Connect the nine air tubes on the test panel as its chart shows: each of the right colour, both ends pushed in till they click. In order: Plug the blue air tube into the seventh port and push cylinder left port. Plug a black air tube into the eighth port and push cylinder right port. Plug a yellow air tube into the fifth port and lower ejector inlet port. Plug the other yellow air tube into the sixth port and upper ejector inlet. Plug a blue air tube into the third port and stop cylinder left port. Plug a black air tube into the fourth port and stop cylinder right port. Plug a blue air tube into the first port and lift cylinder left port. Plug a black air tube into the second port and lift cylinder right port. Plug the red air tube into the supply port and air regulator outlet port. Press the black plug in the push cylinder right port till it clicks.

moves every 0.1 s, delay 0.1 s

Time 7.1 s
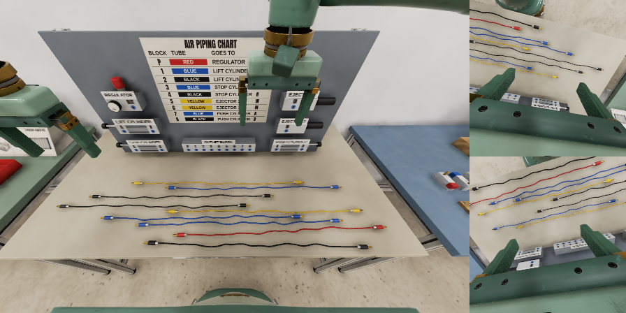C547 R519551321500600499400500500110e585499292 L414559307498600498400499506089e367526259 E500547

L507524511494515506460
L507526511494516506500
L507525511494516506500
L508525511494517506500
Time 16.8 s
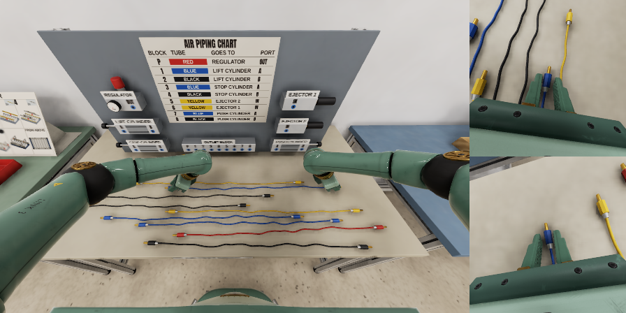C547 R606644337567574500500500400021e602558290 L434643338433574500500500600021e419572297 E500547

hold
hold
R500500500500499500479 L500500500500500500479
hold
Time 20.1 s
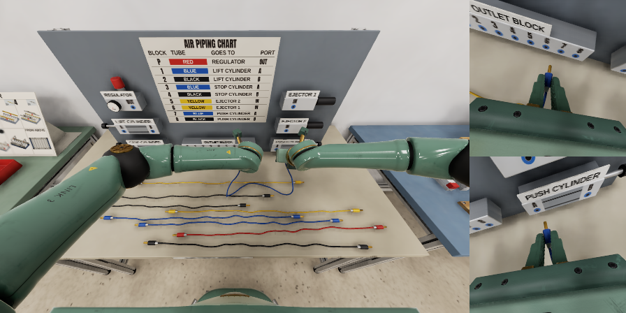C547 R551624362501574567600500498013e603550292 L507624362498575567600501502013e443565302 E500547

R497514512 L503514512
R500504504
hold
hold
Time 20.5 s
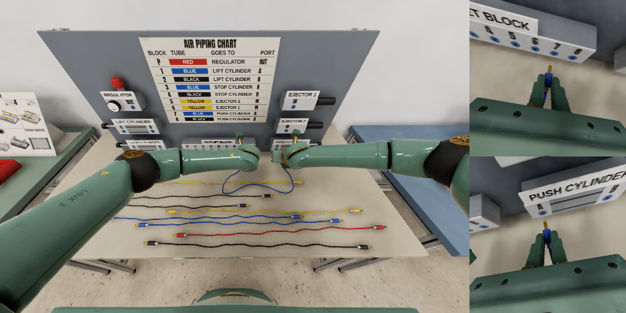C547 R549629367500574567600500500013e600552294 L509629367500574567600500500013e445567301 E500547

hold
hold
R500501503 L501500505
R499503506 L502499509500501500500
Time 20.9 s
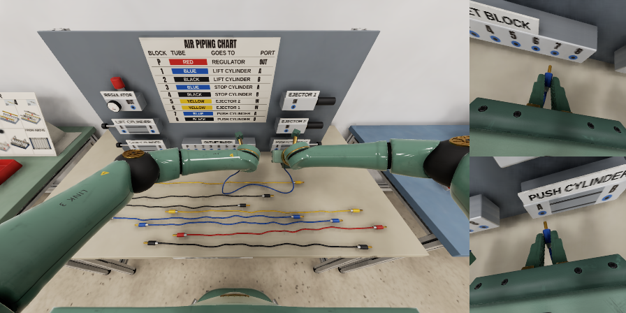C547 R549629367500574567600500500013e600552294 L509629367500574567600500500013e446567301 E500547

R498504508 L502498511
R499503508 L501498511
R499501507 L501499508
R499499505500499501500 L501499505
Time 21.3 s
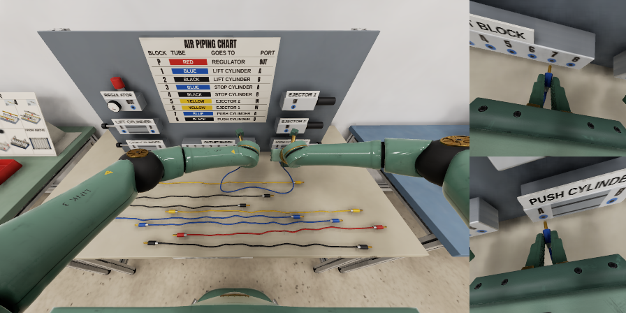C547 R549631371500574567600500500013e597553295 L510629372500574567600500499013e449566301 E500547

R500499505 L500499504
R501499504 L499499505
R500499504 L499500504
R500499504 L500500503
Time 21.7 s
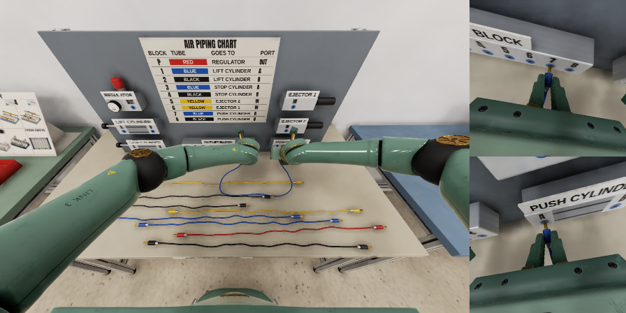C547 R549631373499574567600500501013e597553296 L510629374500574567600500499013e450566301 E500547

L500500503
hold
hold
hold
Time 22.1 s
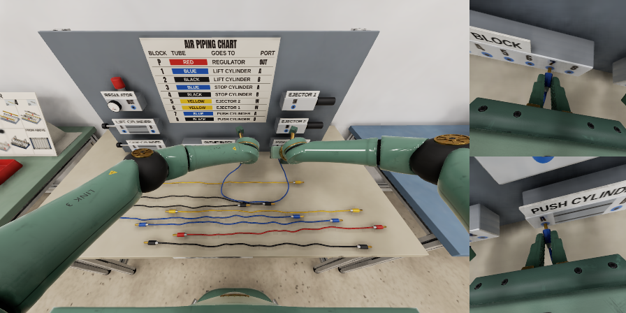C547 R549631374499575567600500501013e596553296 L510629375500574567600500499013e451566301 E500547

R500500505 L500500505
R500500509 L499500509
R500500511 L500501510
R500501510 L500501510
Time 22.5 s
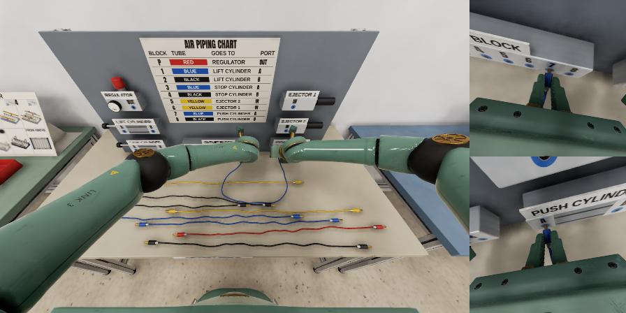C547 R549631376499575566600500501013e595553297 L510629376500574567600500499013e453566301 E500547

R501501511 L500501511
R501501512 L500502513
hold
R500501508
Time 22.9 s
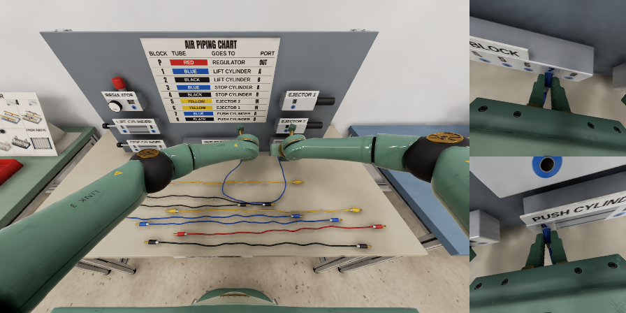C547 R549631378499575566600500501013e594553299 L510629379500575566600500500013e455566302 E500547

R500501505 L499501506
R500501502 L499501503
R500500500 L500501501
R501500499 L500501500
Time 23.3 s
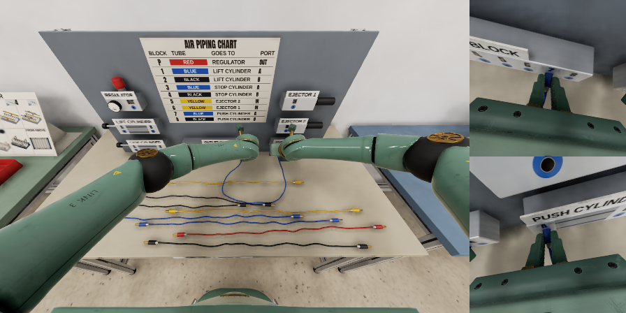C547 R549631377499575566600500501013e594553297 L510629377500575567600500499013e453566301 E500547

hold
R500500499 L500500500500500500500
hold
hold
R500500499500500500512 L500501500500500500512
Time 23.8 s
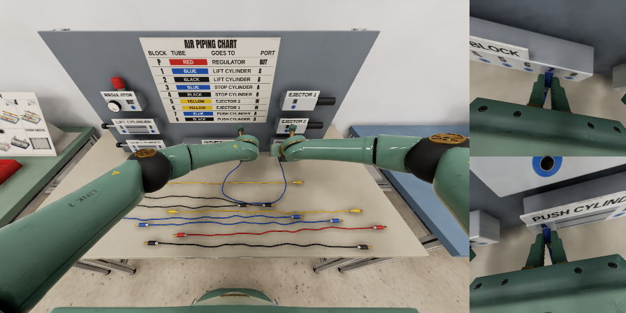C547 R549631376499574567600500501013e595553297 L510629377500574567600500499013e453566301 E500547

hold
hold
L500499499
R500498498 L500497497
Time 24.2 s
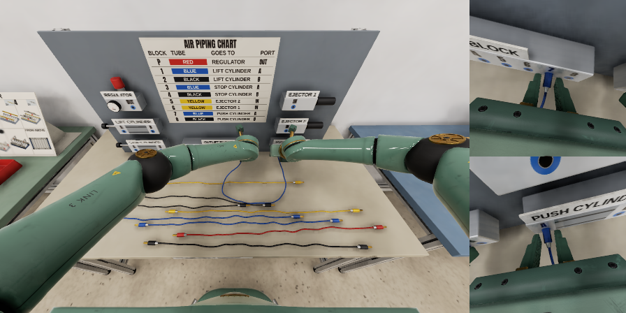C547 R549631376499574567600500501025e595553296 L510629377500574567600500499025e453566301 E500547

R500491492500501500500 L498488489500499500500
R500484485500502500500 L495479479500497500500
R498484481500507500500 L483479470500492500500e471493506
R497487481500513500500 L470484465500487500500
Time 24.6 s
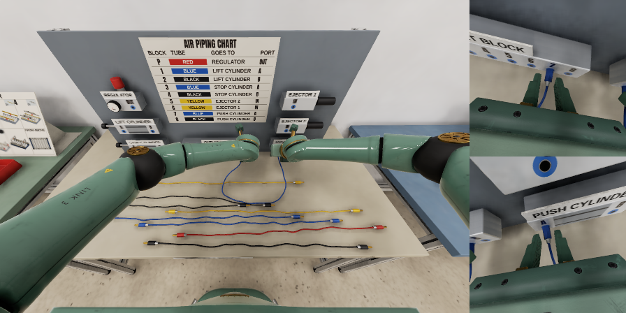C547 R549627372501574567600500498025e598550295 L508623371498574567600500502025e444564303 E500547

R495491481500515499500 L459492465500484500500
R494493480500516499500 L453498468500483500500
R494496479500516500500 L450502470500483501500
R494498479500516500509 L449502471500484501509
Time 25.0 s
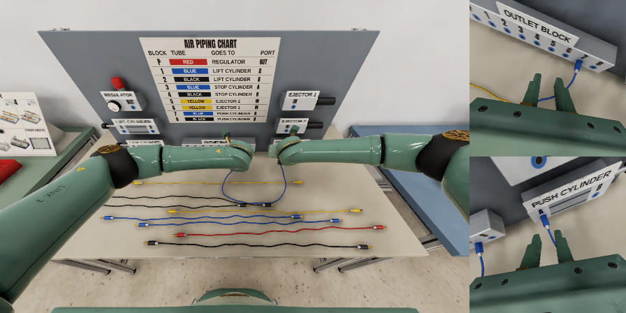C547 R547623364516574565597500476025e596551297 L491621357484574565597499525025e429566301 E500547

R493501479500516500500 L448503473500484501500
R492502479500517500500 L447502477500483500500e467501491
R492502479500517500500 L446502480499483500500
R493502479499516500500 L445502483499483501500
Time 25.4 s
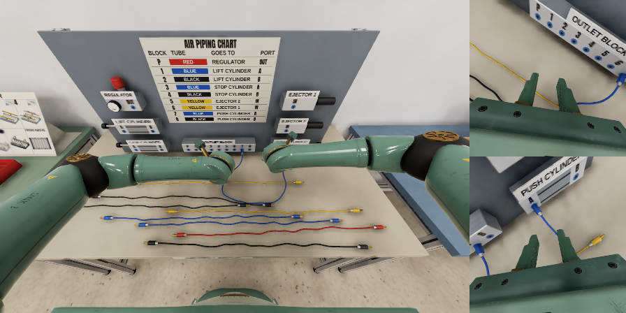C547 R544623355530574560589501454034e589553299 L469622347470574560589499546034e414567297 E500547

R493502479499516500500e480502507 L444503485500483501500
R493502479500516500500 L443502487500484501500
R493502479500516499500 L442502489500484501500
R493502479499517500500 L443502490499483500500
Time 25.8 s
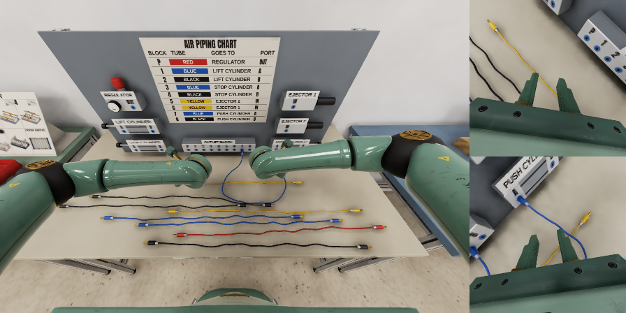C547 R541624346543574551576501435034e581554302 L445623341456574551576500565034e399566291 E500547

R494502480499517500500 L444502490500483500500
R494502480500516500500 L444502490500484501500
R493502479500516500500 L443502490500484501500
R494502480500517500500 L444502490500484500500
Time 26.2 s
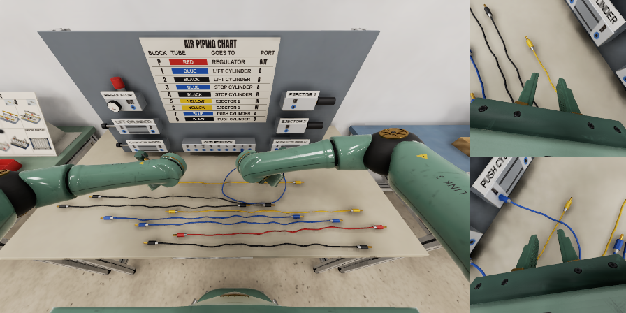C547 R539625338554574539558501419034e573554304 L421624337446574539558500581034e387563282 E500547

R494502480500516500500 L444502490500485500500
R494502480499516500500 L445501490500485500500
R494502480499516500500 L445501490500485500500
R494504481500516500500 L446501490500485500500
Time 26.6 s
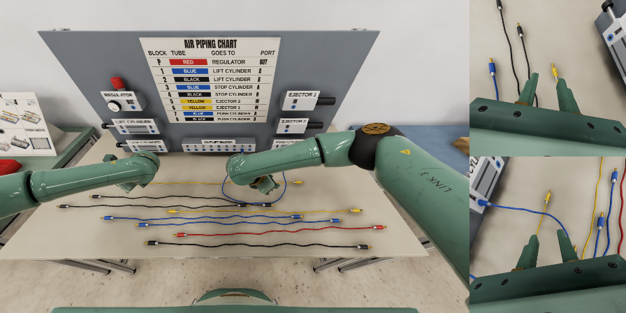C547 R536625329562574525537500407034e565551305 L397625333438575525538500593034e378560273 E500547

R495507481500516500500 L446502491499485501500
R496509482500516500500 L446504491500485501500e490492488
R496511485499516501500 L449510491500485500500
R496513488499514501500 L453515492500486500500
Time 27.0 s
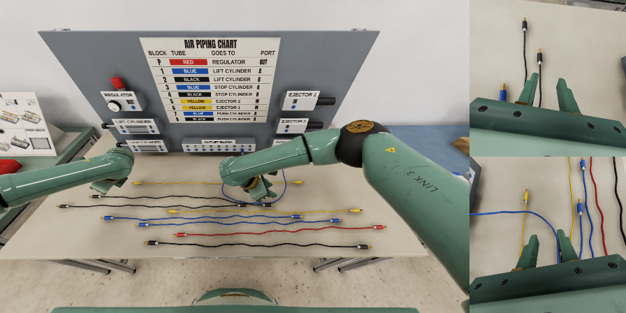C547 R534629322566574510514501401034e559552305 L373627330434574511516500599034e373557268 E500547

R497515490500511500500 L463519493500489500500
R498515492500507500500 L474518495500493500500
R499509495500504500500 L487511497
R500503498 L496504499
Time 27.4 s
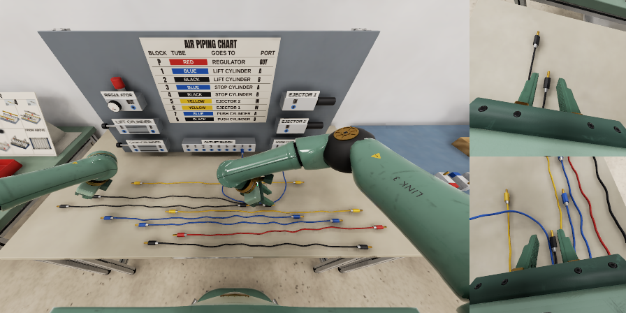C547 R533635318567574500500500400034e556556304 L359635328433575500502501600034e374559267 E500547

hold
hold
hold
L501499499500499500500
R504499499500500501487 L501501500500499500487
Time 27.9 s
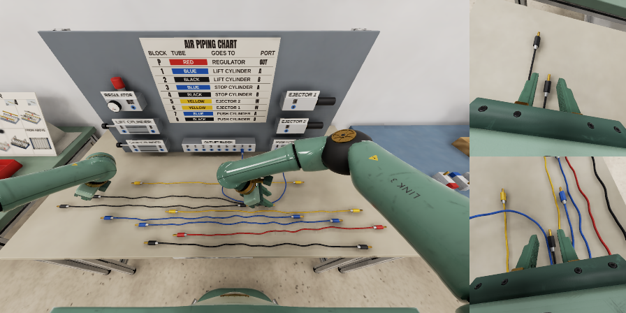C547 R533635318567574499499500400034e556556304 L359635328433575501502501600034e374559267 E500547

R510498499 L502504502
R514501499 L504506503
R513507498500501500500 L504506502501499501500
R510513498 L502506501
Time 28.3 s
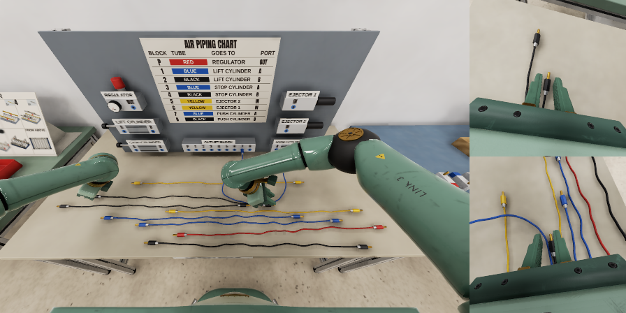C547 R537636317566575499499500400021e561556305 L360637329433574500501501600021e375561269 E500547

R505516499 L501506501
R502516500 L501506501
R500515500e498515496 L500505500
R497511499500500500500e496513496 L500505499
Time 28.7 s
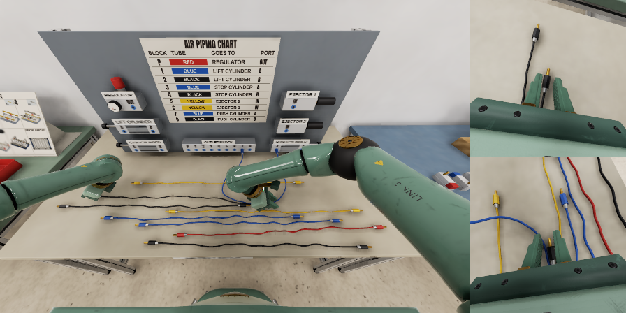C547 R539642317566575499498500400021e561562303 L360640329433574500500500600021e376563270 E500547

R492504499 L500505499
R488502499 L501504500
R488502500 L500504501
R490502500 L500503501
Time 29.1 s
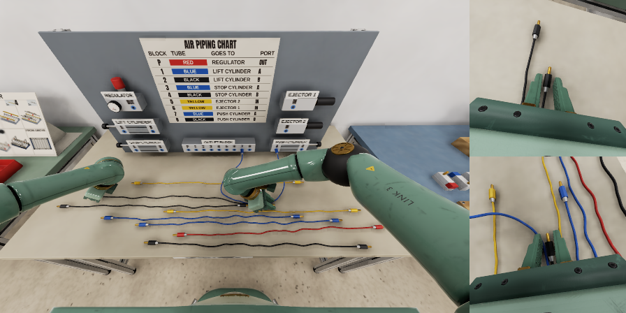C547 R536644318567574499498500400021e557563303 L360642329433574500500500600021e377564270 E500547

R491502499 L500503500
R492502499 L500502500
R493502499 L500502500
R495502499
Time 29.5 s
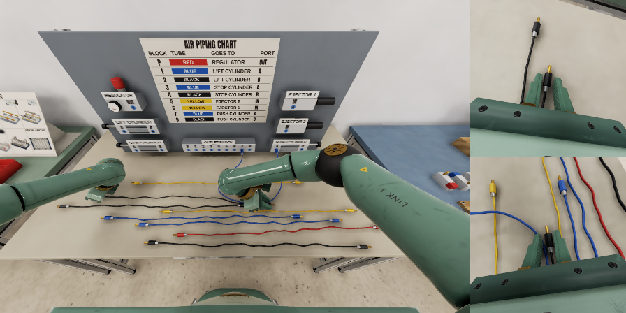C547 R533644318567574499498500400021e554564302 L360644329433574500500500600021e378564271 E500547

hold
R498502499500500501479 L500500500500500500479
hold
hold
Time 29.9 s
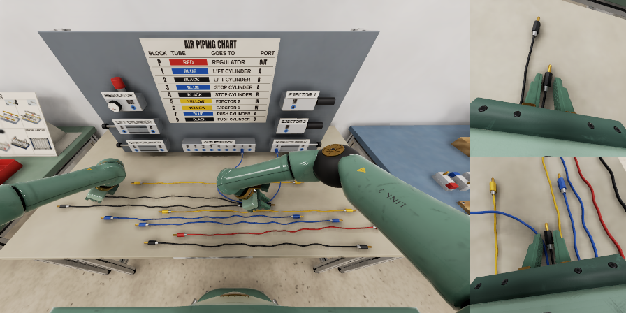C547 R532644318567574499498500400013e554564302 L360644329433574500500500600012e378564271 E500547

hold
R499500498 L500498500
R497489498 L502488500
R496477498 L504476500
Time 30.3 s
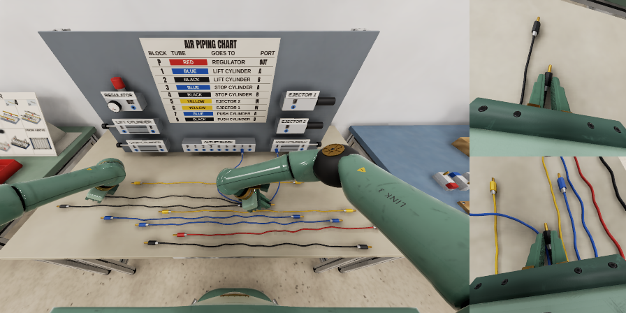C547 R531642317567575499498500400012e554562302 L360642329433574500500500600012e377563270 E500547

R496471499 L505471499
R496474499 L504474499
R498484500 L502484500
hold
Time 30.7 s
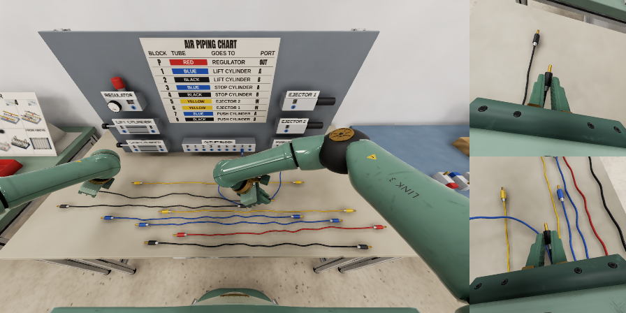C547 R530632317566575499498500400012e555554305 L362632329433574500500500600012e374559268 E500547

hold
R500500499
L501500499
hold
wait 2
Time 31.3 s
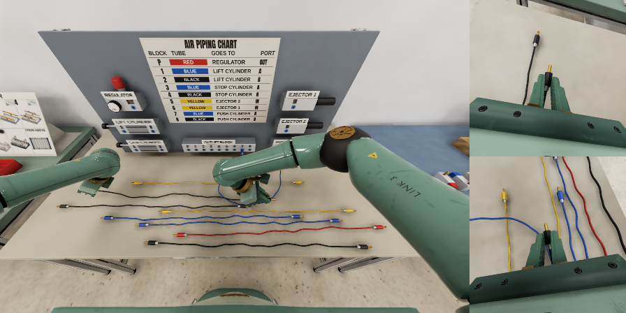C547 R530632317567575499498500400012e554554305 L362632329433574500500500600012e374559268 E500547

hold
R504494502500497500500 L514494501500503500500
R509488505500492500500 L530489502500508500500
R514483508500489500500 L542484503500511500500e501494505
R516480508500487500500 L548482504500512500500
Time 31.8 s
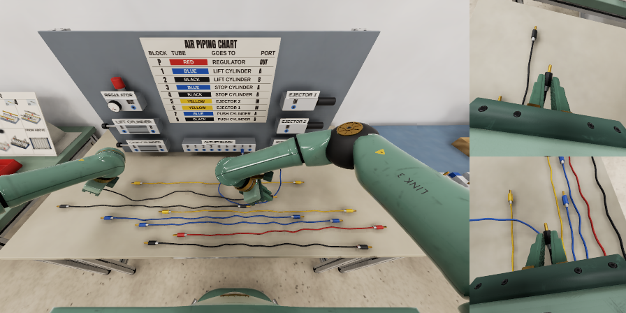C547 R533628319566575505508500400012e559551306 L373628330433574507510500599012e374558269 E500547

R517478509500486500500 L551481504500513500500
R517479509500485499500 L552482504500514500500
R518479510500485499500e527490498 L552481505500514500500
R518478510500485499500e529491497 L552481505499514500500
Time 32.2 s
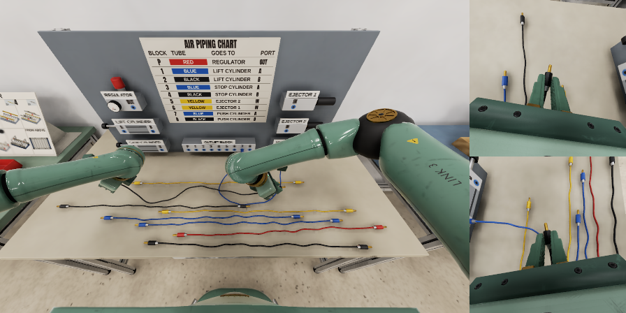C547 R541619324563575520530500405012e570545306 L395620331436574521530499595012e378557274 E500547

R518479510500486499500 L552481504499514500500
R518479510500486499500 L552481504500514500500
R518478509500485500500 L551481505500514500500
R519479509500485500500 L552481504500514500500
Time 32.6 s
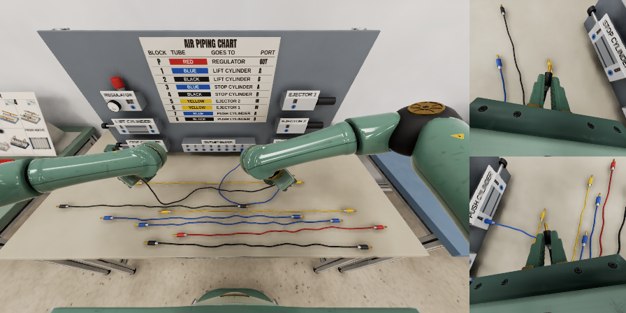C547 R548610328557575533550500414012e584541303 L417611333442574533550500587012e385557283 E500547

R519479511501485500500 L552480504500514500500
R519480512501485499500 L552481505500514500500
R520484513500485499500 L553481505500514499500
R521488515500486500500 L553481504500514499500e532480524
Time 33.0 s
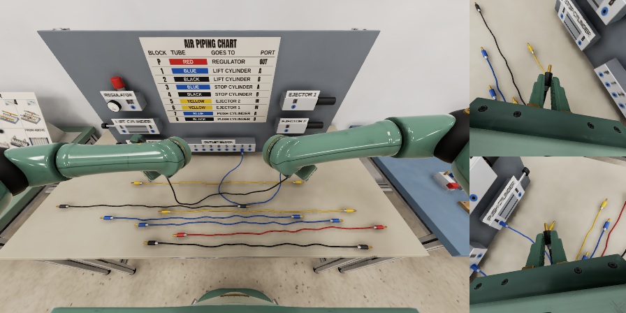C547 R556601333549575545568500427012e599541296 L440603335450574545567500574012e397553294 E500547

R521493518500486500500 L552481504500515500500
R521499520501485500500 L553481506500515500500
R518506521501484500500 L554487508500515500500
R516511520501484500500 L554493511500515500500
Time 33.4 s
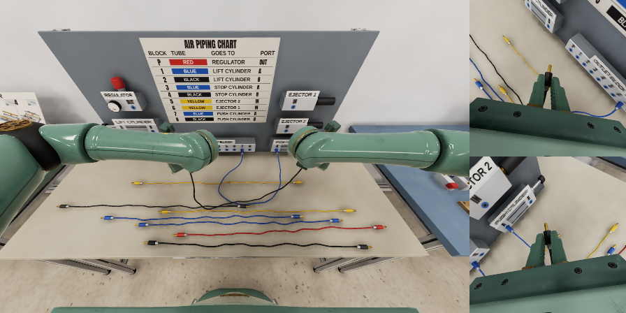C547 R565601342538575555582500443012e611546287 L462596337461574555581500558012e412547302 E500547

R514516519500485500500 L553502515500515499500
R512519518500485500500 L550511518500515499500
R510521518501485500500 L547520521500515499500
R510522517501484500500 L544525523501515499500e528533496
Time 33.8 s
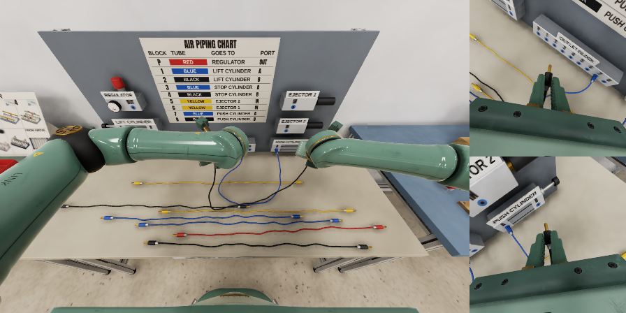C547 R571609350526574562593499462012e617550280 L485600345473575561592501540012e427557304 E500547

R510523517500484501500 L542528524501515499500e526530494
R510522517500485501500 L540530525501516500500
R509522517500485501500 L539530525501516500500
R508522517500485500500 L538530525500515499500
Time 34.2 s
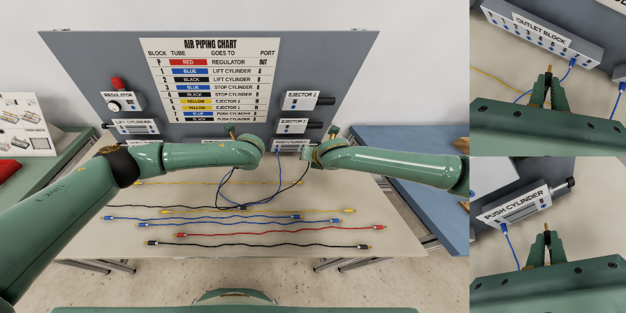C547 R575618357511575566599500484012e620552276 L503612355487574566598501519012e439565302 E500547

R508523518500487500500 L537531526500515499500
R507523519500489501500 L534531527501514499500
R505520518500494501500 L525527525501509499500
R503516515 L516521520
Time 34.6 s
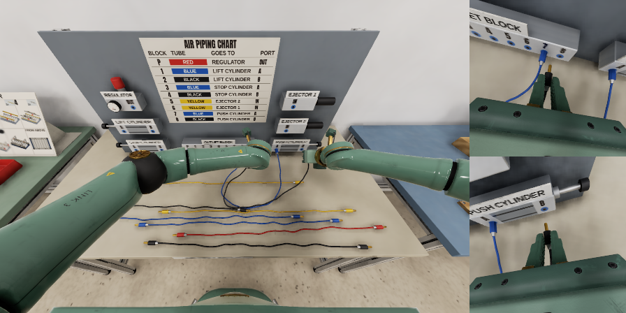C547 R578628365500575567600500500012e618555277 L517625366499574567600501501012e453567300 E500547

R500510509 L506512511
L501504504
hold
hold
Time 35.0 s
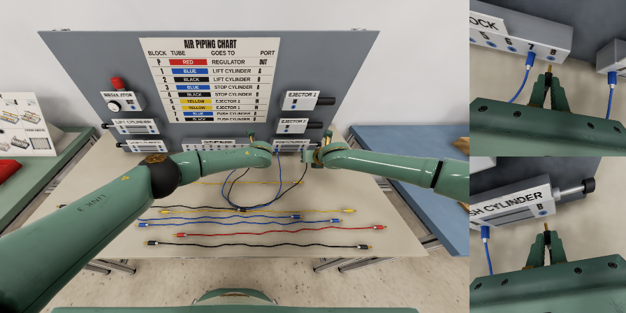C547 R579630368500575567600500500012e616556279 L519628369500574567600500501012e458568299 E500547

hold
hold
R500498506500499500500 L498500503
R500497512500498500500 L498500506500501500500
R500497511 L499500507
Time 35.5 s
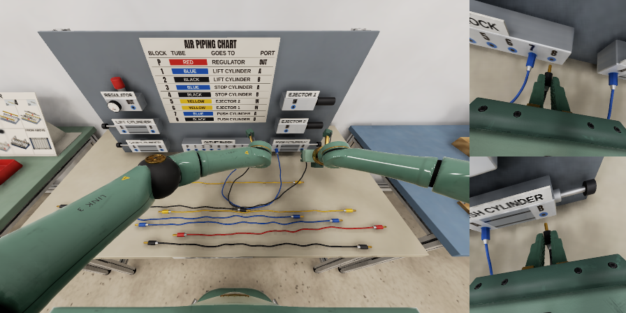C547 R579630370499575567600500501012e615556280 L519628371500574567600500500012e458568299 E500547

R499498507 L500499506
R499499505 L500499504
R500499504 L500499504
R500499504 L499500504
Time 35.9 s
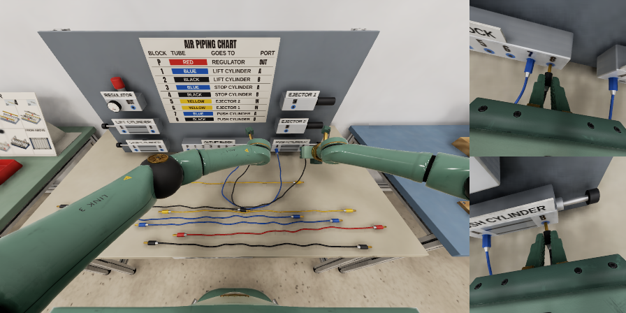C547 R579630373499575567600500501012e614556282 L519628373500574567600500500012e460567298 E500547

R500499504 L500499503
L499499502
hold
hold
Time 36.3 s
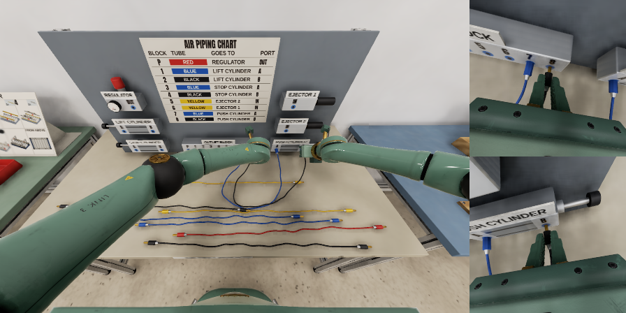C547 R579630374499575566600500501012e613556283 L519628374501574567600500499012e461567298 E500547

R500499505 L499499505
R500499509 L499499509
R500500510501500500500 L499500510
R500500510 L499501510
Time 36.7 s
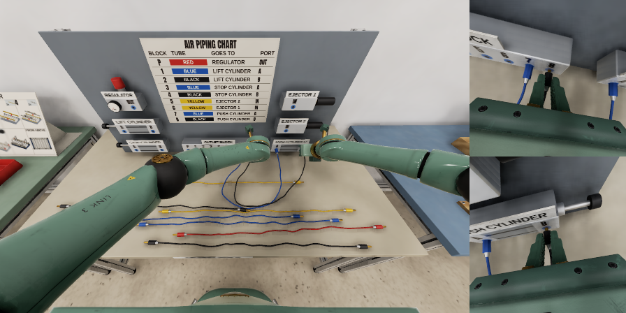C547 R579630376499575566600500501012e612556284 L519628376500575567600500500012e463567298 E500547

R500500511 L499501511
R500500512 L499501512
R500500511
R500500507
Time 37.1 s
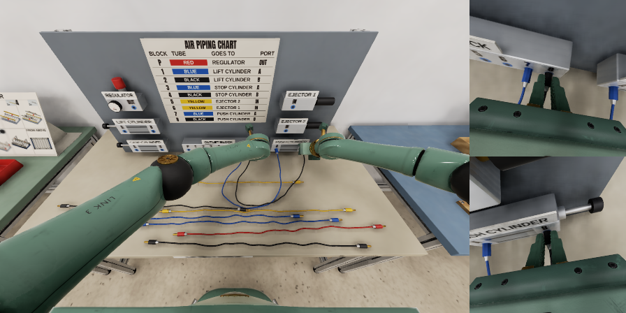C547 R579630378499575566600500501012e610556286 L519629378500575566600500500012e466566298 E500547

R500500505 L499500505
R500500502 L499500502
R500500500 L499500500
R500499499 L499500499
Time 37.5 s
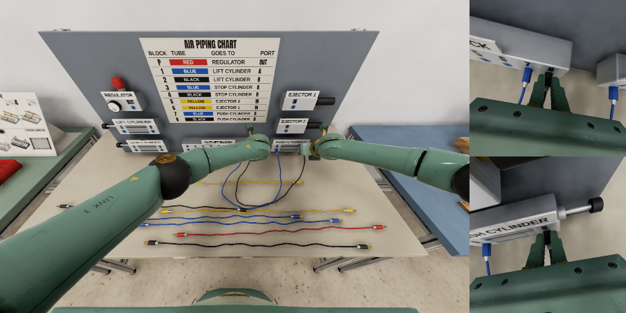C547 R579630377499575566600500501012e611556284 L519628377500574567600500500012e464567297 E500547

R500499499 L499500499
hold
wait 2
R500499499500500500513 L499500499500500500513
hold
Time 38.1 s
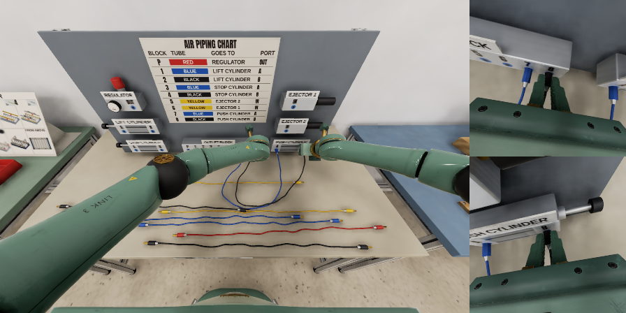C547 R579630377499574567600500501012e611556284 L519628377501574567600500499012e463567297 E500547

hold
hold
R500498498 L500497498
R499491491500502500500 L499489489500498500500
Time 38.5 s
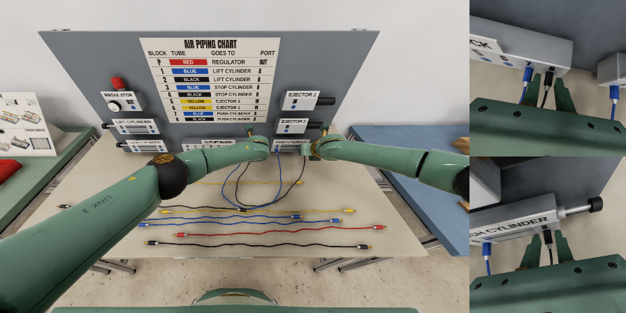C547 R579630377499575567600500501025e612556284 L519629376501574567600500499025e462567298 E500547

R499484484500504500500 L496480479500496500500
R498485483500509500500 L485479469500491500500e471497509
R497490485500515500500 L473484463500485500500
R496493487500518500500 L463493464500482500500
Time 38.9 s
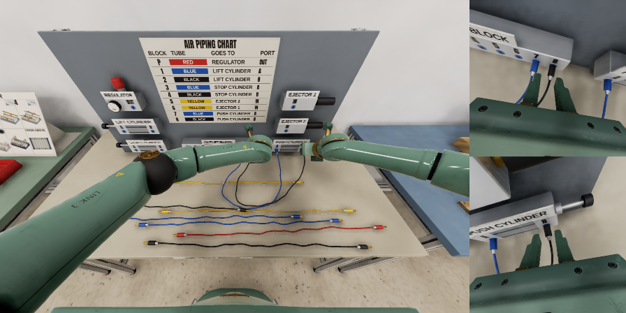C547 R578624371505574567600500491025e615554281 L514621366494574567600500509025e450567301 E500547

R496494487500518500500 L457499467500481500500
R496496486500518500500 L453503469499481501500
R495497485500518500509e490501509 L451503472499481501509
R494499485499518500500 L449503477500481501500
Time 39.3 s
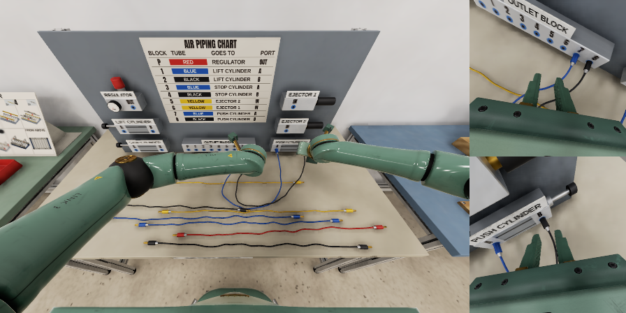C547 R577622365523574563594501465025e612555284 L496621353477574563594499535026e437573299 E500547

R495500486499518499500 L447503481500480501500
R495501486500518500500 L445504486500480501500e470506493
R494502486500518500500 L444503491500481500500
R494503486499519500500 L443503495499481501500
